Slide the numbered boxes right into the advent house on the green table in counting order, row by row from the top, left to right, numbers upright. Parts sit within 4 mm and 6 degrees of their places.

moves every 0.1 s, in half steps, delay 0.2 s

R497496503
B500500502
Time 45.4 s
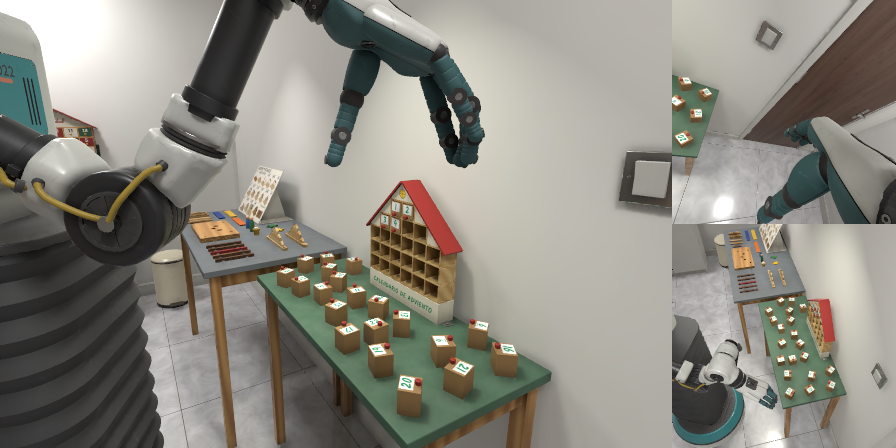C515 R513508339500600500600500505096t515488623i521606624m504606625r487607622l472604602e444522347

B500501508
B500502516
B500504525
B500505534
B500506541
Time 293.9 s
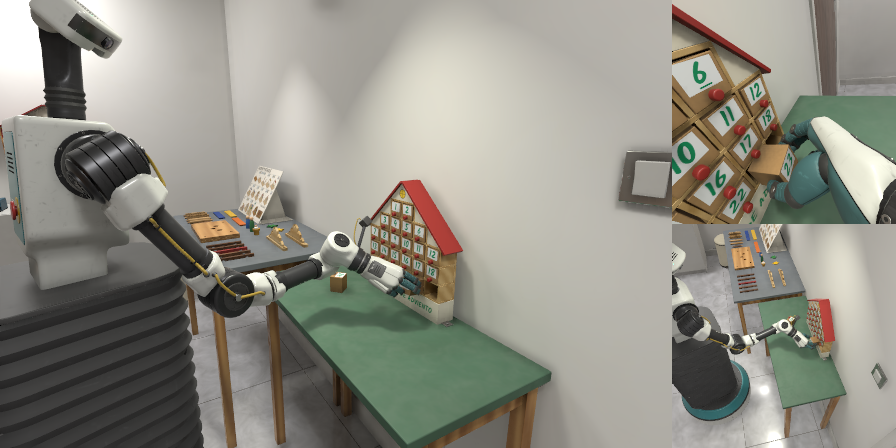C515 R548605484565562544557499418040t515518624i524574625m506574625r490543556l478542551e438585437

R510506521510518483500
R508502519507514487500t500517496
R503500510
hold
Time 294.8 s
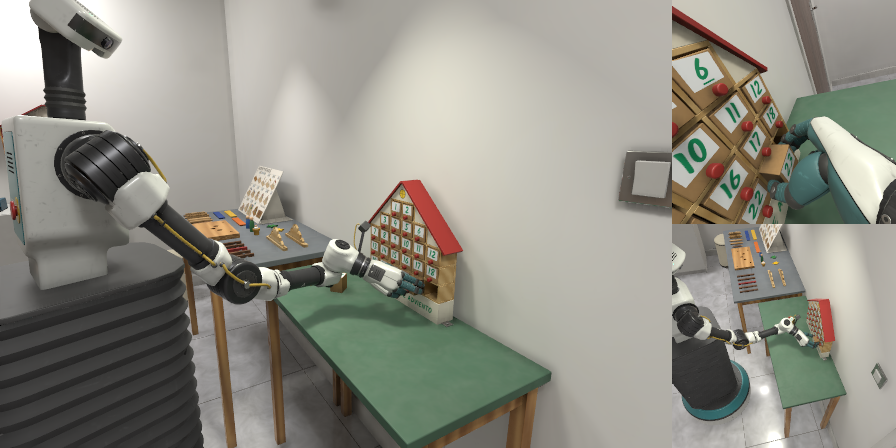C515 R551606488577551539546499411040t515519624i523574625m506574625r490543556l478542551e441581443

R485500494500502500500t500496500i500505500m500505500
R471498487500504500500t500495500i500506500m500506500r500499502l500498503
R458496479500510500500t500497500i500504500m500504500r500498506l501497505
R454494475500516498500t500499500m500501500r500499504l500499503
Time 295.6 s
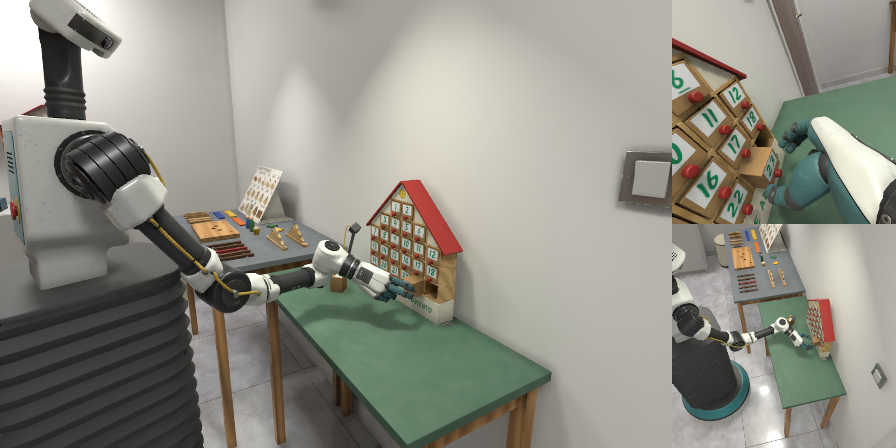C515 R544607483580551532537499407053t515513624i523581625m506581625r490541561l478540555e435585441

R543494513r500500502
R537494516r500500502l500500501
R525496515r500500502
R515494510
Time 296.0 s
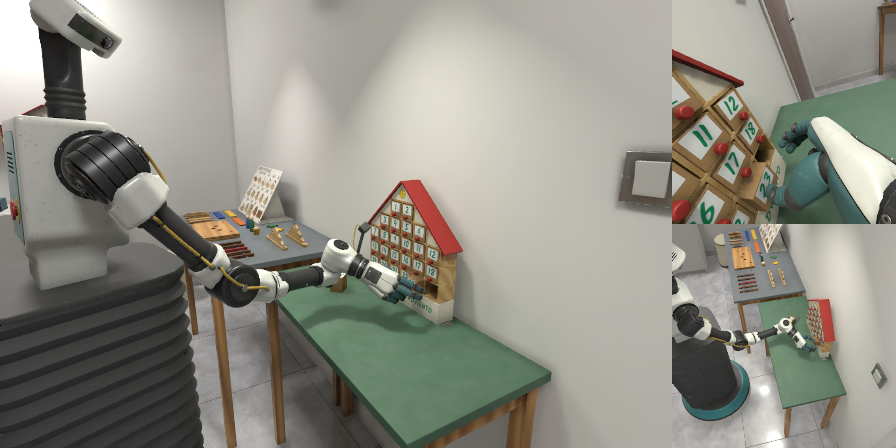C515 R551606480581551528533499406053t515513624i523581625m506580625r490541564l479539559e441581442

R506496505
hold
Rt503499501
hold
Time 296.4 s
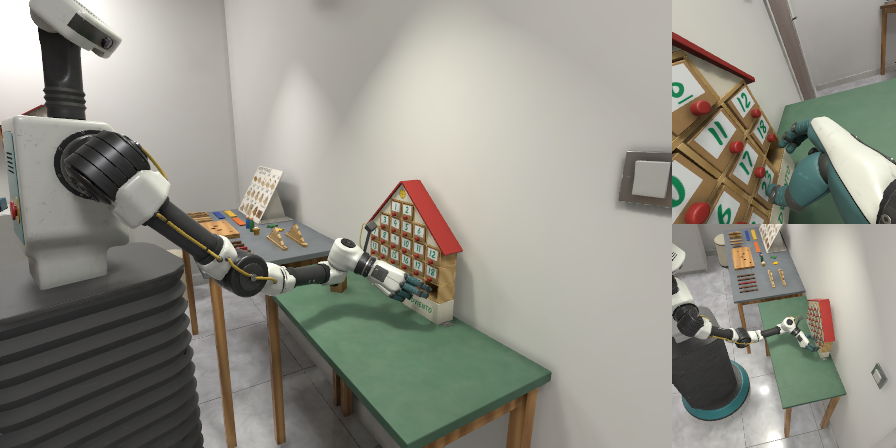C515 R554606482581551528533499406052t513514624i523581625m506580625r490541565l478539560e445577445

Rt504498501
hold
R500496502t505498500
R492496497
R481496492t506497500
R467496488
R455492491498500502500t500499500
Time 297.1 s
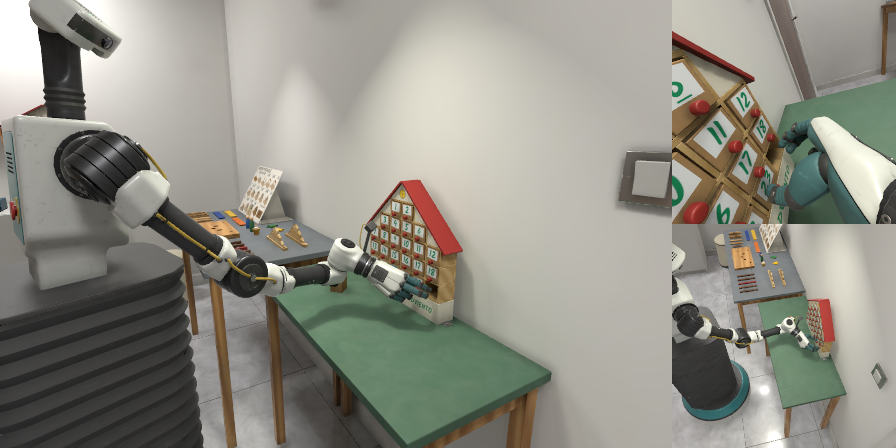C515 R554606482581551528534499406053t515513625i523581625m506580625r490541565l478539560e444578444

R450478513489488511500t497501500
R450466537480474520500
R452466555475462528500
R453476563473456531500
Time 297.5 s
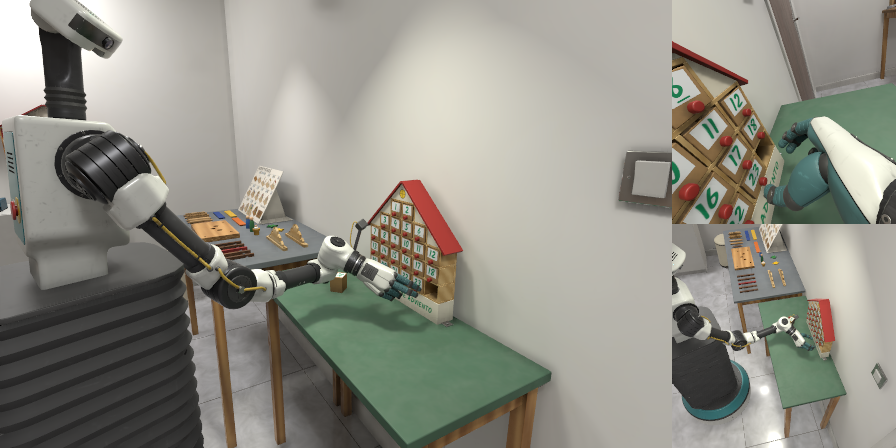C515 R546604482577556530538496408054t516512625i523581625m506580625r490541565l478539560e438583442

R455486568472450533500
R457490568473450531500
R455492568475448530500
R455492566477448530500
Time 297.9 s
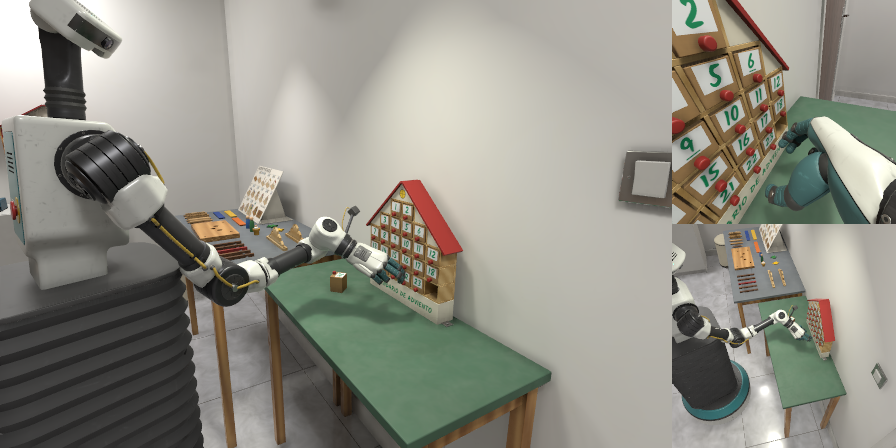C515 R536601495553576538565492424053t515513625i523581625m506580625r490541565l478539560e433583446

R453494563479446530500
R455494562481444528500
R453494561483442526500
R453492561486442523500
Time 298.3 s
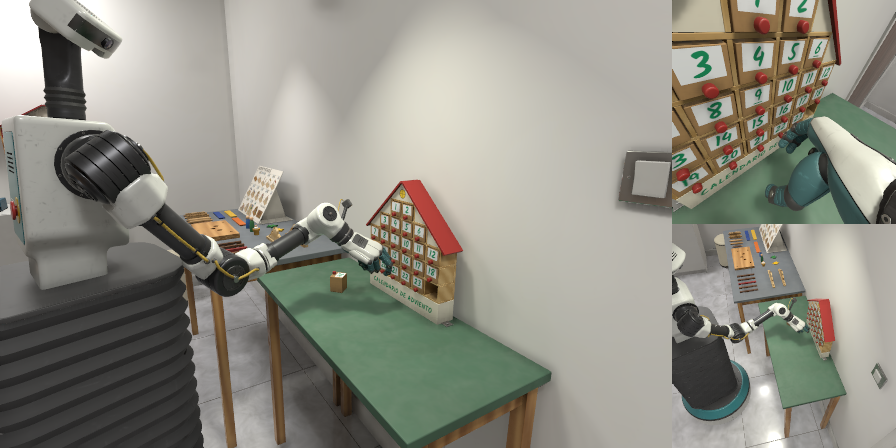C515 R527601508523589539588498453053t515513625i523581625m506580625r490541565l478539560e432580452

R454492559490440521500
R452492557494438519500
R456490556498438518500
R456492554501436514500
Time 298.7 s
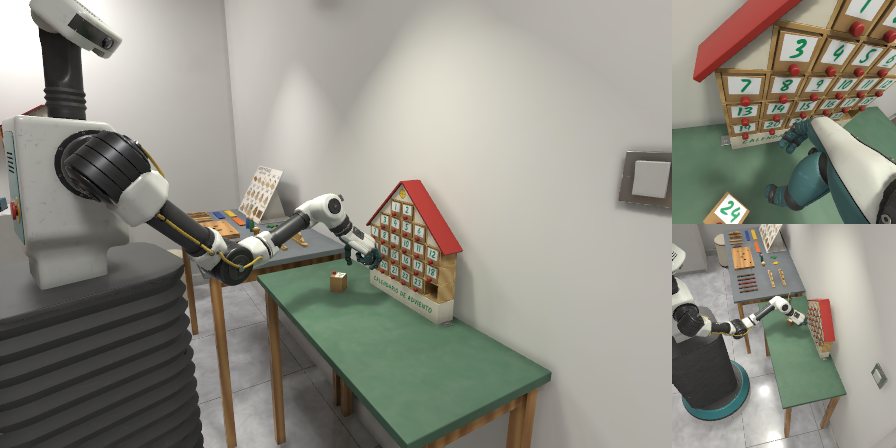C515 R517601520494594534599510490053t515513625i523581625m506580625r490541565l478539560e434575457

R461494550503436508500
R464496540506436501500
R469498529509438495500
R472502519509436491500
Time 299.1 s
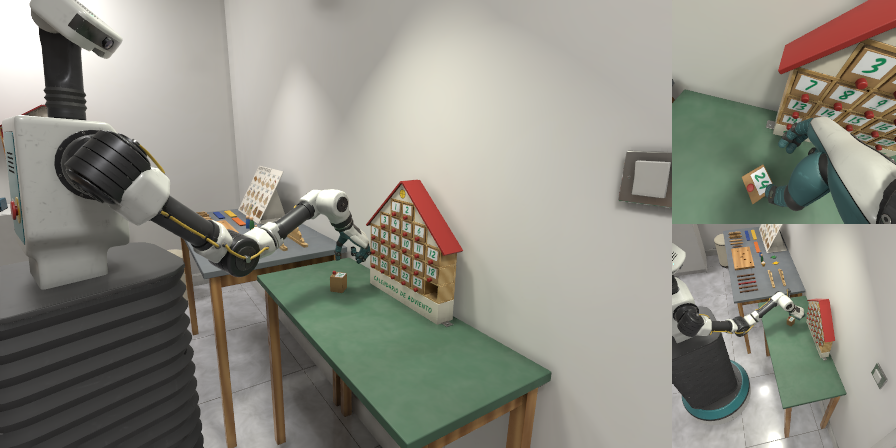C515 R508600530473592527593518532053t515513625i523581625m506580625r490541565l478539560e437571459

R479508510507438489500
R483512504508438485500
R488514501506440483500
R490518497506440481500
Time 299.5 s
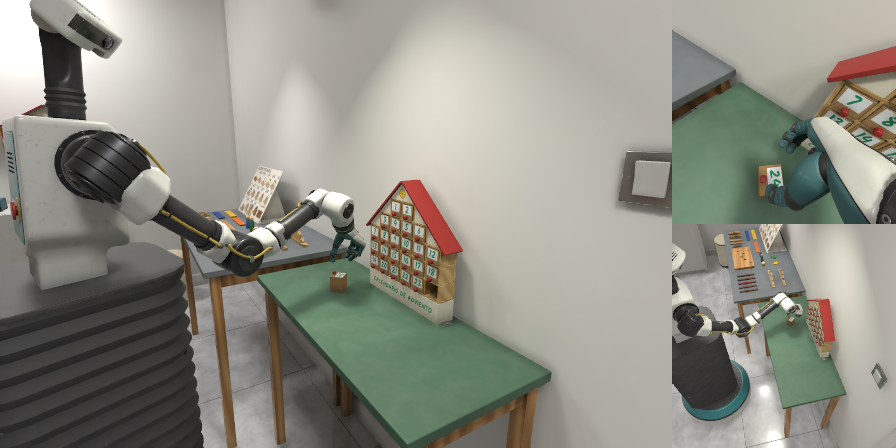C515 R503602533468593519573511568053t515513625i523581625m506580625r490541565l478539560e440571458

R490522495506450485500
R491524493505460488500
R492514495503478494500
hold
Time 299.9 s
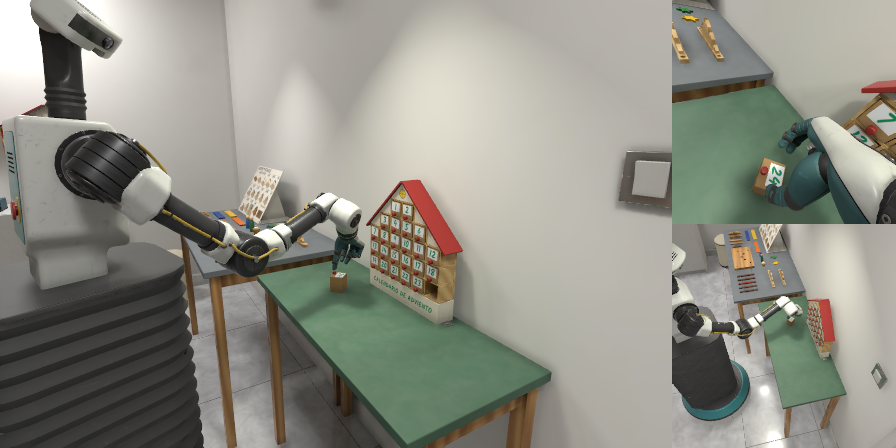C515 R502606532473596512543501590053t515513625i523581625m506580625r490541565l478539560e444570456

hold
R494516499
R492536499
R492550499
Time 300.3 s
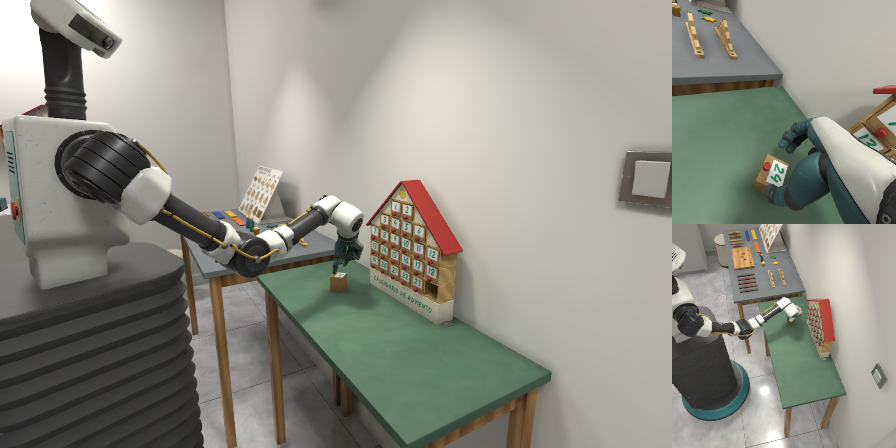C515 R502608532474596511537500593053t515513625i523581625m506580625r490541565l478539560e444570455

R496544500500500498500t500505500i500495500m500495500
R498532500
R498518500i500495500m500495500
R498506500t500504500i500495500m500495500
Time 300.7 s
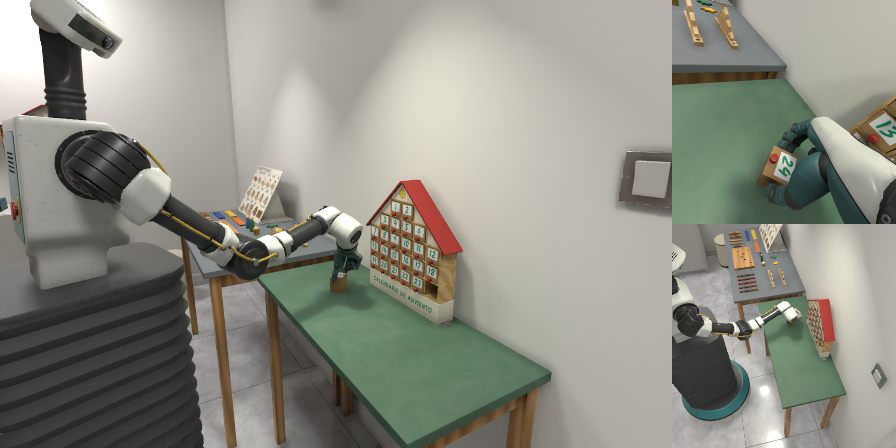C515 R501617532474596511537500593049t515515625i523579626m506578625r490541565l478539560e444571454

Rt500499500i500495500m500499500
Rt500501500i500499500m500499500
R496496498t500508499i500498499m500497499r500500499l501500499
R496484500t501516497i500495499m500494498r500500497l501500497
R500470500500500498500t501519496i499492498m499492497
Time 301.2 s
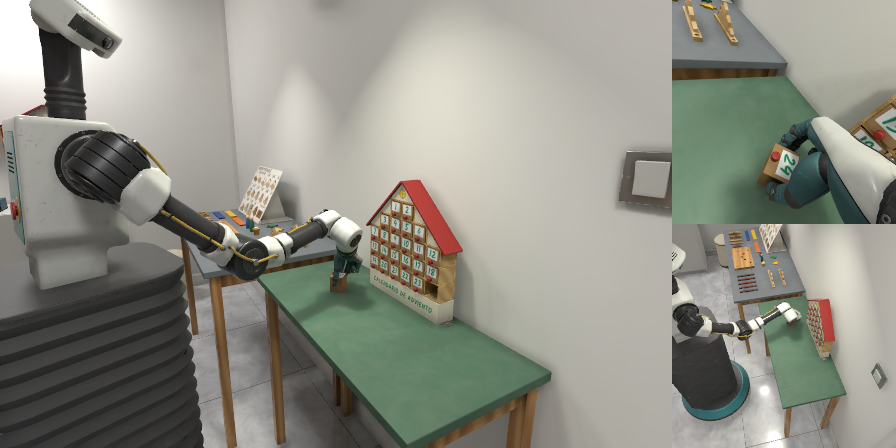C515 R501619532475596511537499593044t515515625i524574626m507575626r490541565l478539560e444572454

R516450504510496483500t501517497m499491498r500500497
R534436504520492466500t501517497i499490499m499490498r500500497l501500497
R545430495525488452500m500490498
R546428481524486448500r500500497
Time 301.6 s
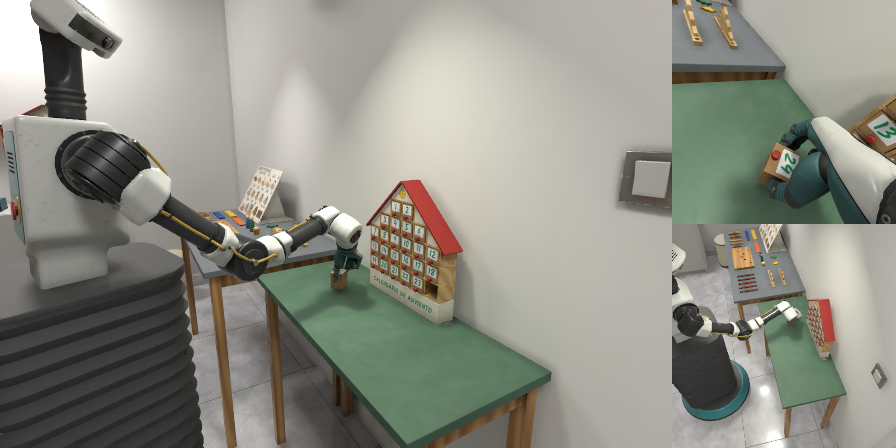C515 R502614532478597512537497593040t515519624i523574625m506574625r490541562l479539557e443572454

R543430458520482444500r500501497l500500498
R538432442514480441500
R534450421508478443500
R533470411502478442500r500501498l500501498
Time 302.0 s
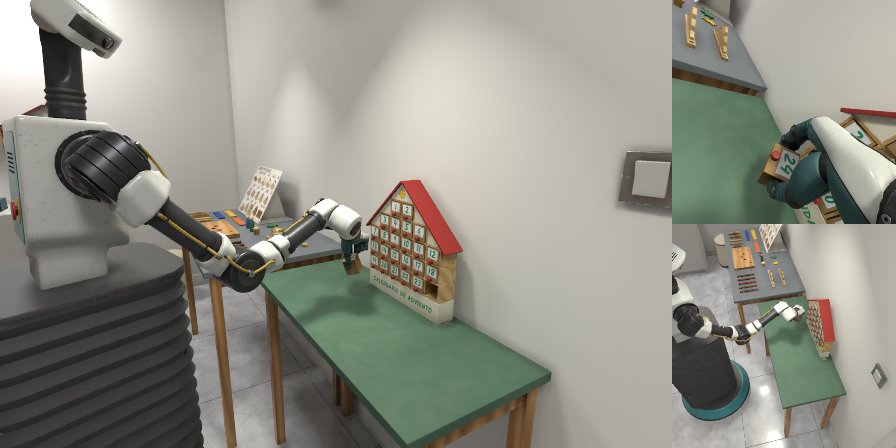C515 R512601529509596527523472593040t515518624i524574626m506574625r490541559l479539554e442577447

R539488399498480441500
R541500398496480441500
R545508394492482443500r499501499l500501499
R548514388490482441500
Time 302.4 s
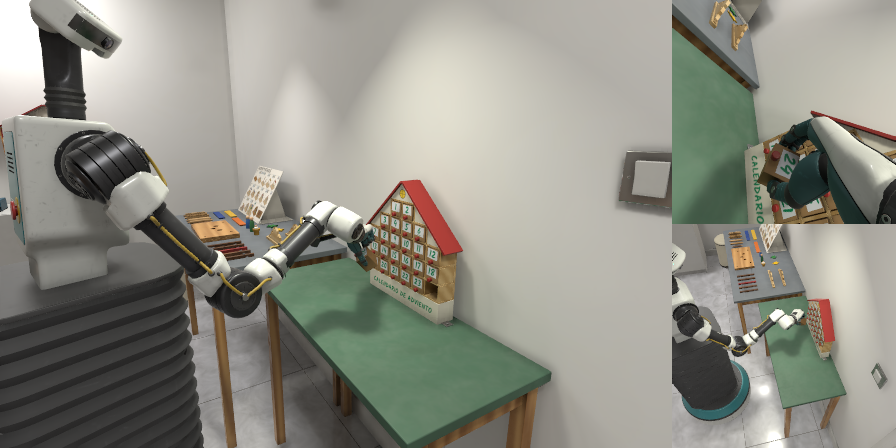C515 R522594510544583533493466594040t515518624i524574626m506573625r490542557l479540552e444586425

R554516391488486442500
R560520392486488442500
R565526402486492446500
R568538411485496450500
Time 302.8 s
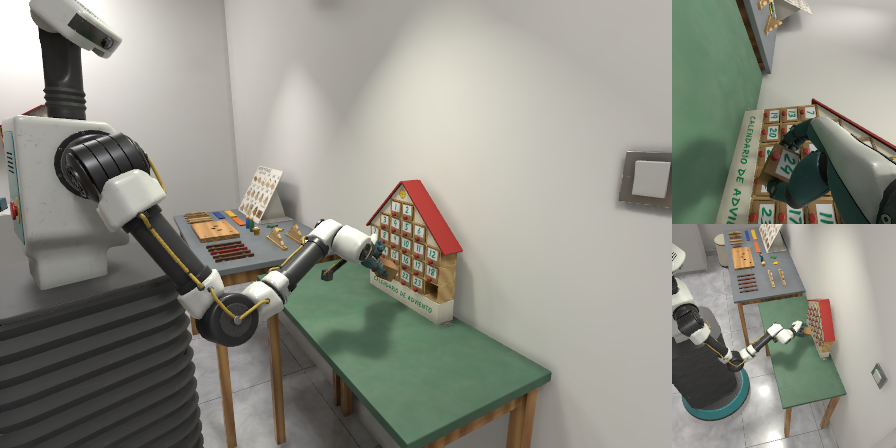C515 R534597489570563535472480594040t515518624i524574626m506573625r490543556l478541551e447586401

R561546436486500462500
R548546463489502475500
R528528485493502487500
hold
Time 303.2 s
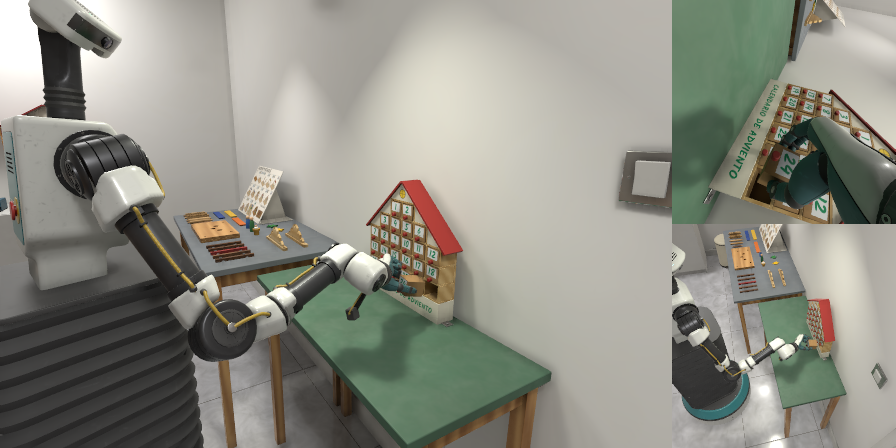C515 R546603474584544532466496594040t515518624i524574626m506573625r490543556l478541551e449583392

R498496500
hold
hold
R496496502500498502500
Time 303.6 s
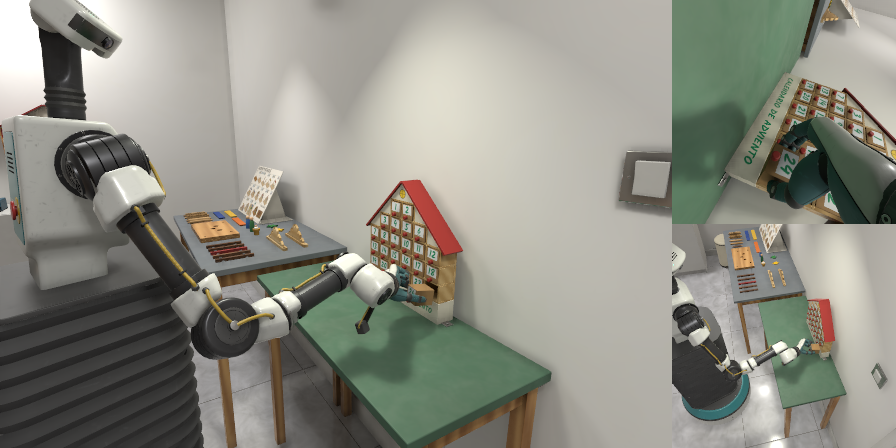C515 R550607472586541530466501594040t515518624i524574626m506573625r490543556l478541551e449583393

R498494502498496502500
R500492502
R502492504
R503492508
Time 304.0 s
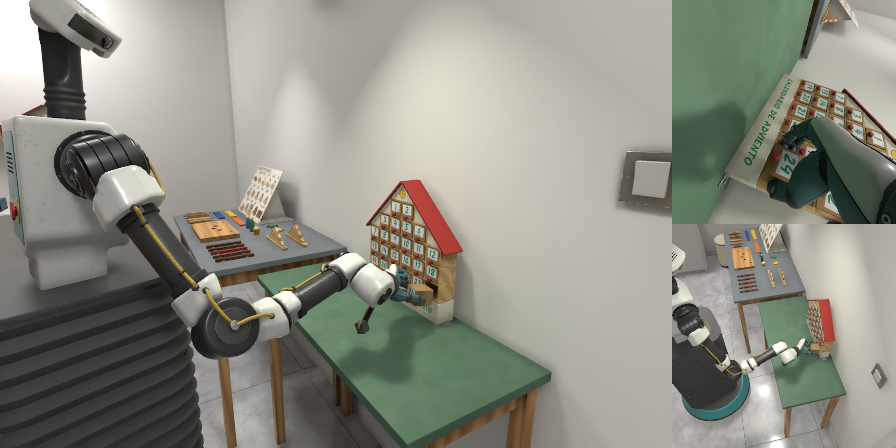C515 R549607472585542531465501594040t515518624i524574626m506573625r490543556l478541551e450583393

R507490513
R509488513
R511490513502496498500
R515500508505490492500
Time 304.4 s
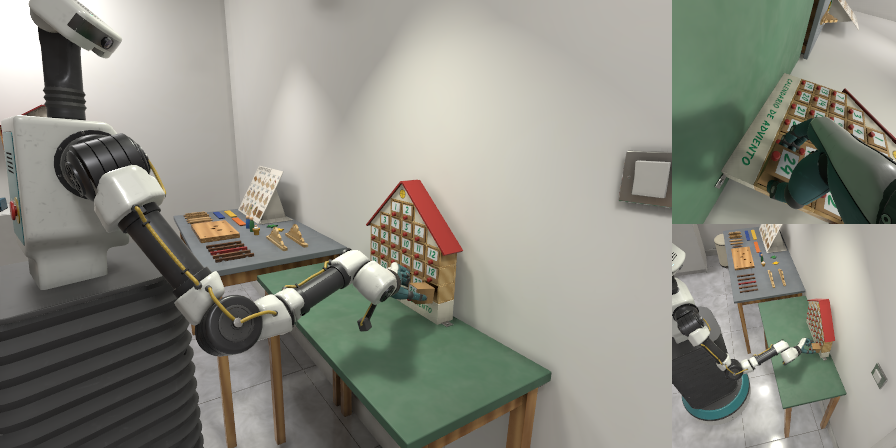C515 R551606474585542531465502594040t515518624i524574626m506573625r490543556l478541551e451583395

R522506502508482485500
R528508501508480483500
R528506501508482485500
R516500502505490490500
